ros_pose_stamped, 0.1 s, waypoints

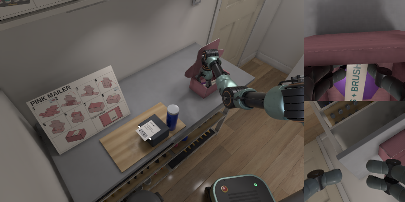R 487 -207 140, 48 56 -68, -31 83 47, 30, tips 0 -24 130, 12 23 130, -12 23 131. L 609 267 33, -3 -1 -100, 90 42 -3, 28, tips 0 27 146, 12 -18 147, -12 -19 147. Base. Camera -222 700 913, 65 -9 -76, -13 -99 0
right_pose: {position: {x: 0.4868, y: -0.2068, z: 0.1399}, orientation: {x: -0.081, y: 0.912, z: 0.282, w: 0.286}}
right_gripper: {position: 0.0296}
right_thumb: {thumb_x: 0.0000, thumb_y: -0.0240, thumb_z: 0.1295}
right_index: {index_x: 0.0115, index_y: 0.0227, index_z: 0.1303}
right_middle: {middle_x: -0.0115, middle_y: 0.0227, middle_z: 0.1307}
left_pose: {position: {x: 0.6093, y: 0.2668, z: 0.0333}, orientation: {x: -0.536, y: -0.844, z: 0.013, w: 0.009}}
left_gripper: {position: 0.0283}
left_thumb: {thumb_x: 0.0000, thumb_y: 0.0268, thumb_z: 0.1456}
left_index: {index_x: 0.0115, index_y: -0.0181, index_z: 0.1468}
left_middle: {middle_x: -0.0115, middle_y: -0.0191, middle_z: 0.1468}
base: {forward: 0.0000, left: 0.0000, turn_left: 0.000}

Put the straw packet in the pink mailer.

right_pose: {position: {x: 0.4865, y: -0.2062, z: 0.1402}, orientation: {x: -0.079, y: 0.914, z: 0.282, w: 0.280}}
right_gripper: {position: 0.0299}
right_thumb: {thumb_x: 0.0000, thumb_y: -0.0238, thumb_z: 0.1291}
right_index: {index_x: 0.0115, index_y: 0.0229, index_z: 0.1304}
right_middle: {middle_x: -0.0115, middle_y: 0.0224, middle_z: 0.1302}
left_pose: {position: {x: 0.6084, y: 0.2665, z: 0.0678}, orientation: {x: -0.536, y: -0.844, z: 0.007, w: 0.004}}
left_gripper: {position: 0.0343}
left_thumb: {thumb_x: 0.0000, thumb_y: 0.0288, thumb_z: 0.1455}
left_index: {index_x: 0.0115, index_y: -0.0206, index_z: 0.1467}
left_middle: {middle_x: -0.0115, middle_y: -0.0217, middle_z: 0.1468}
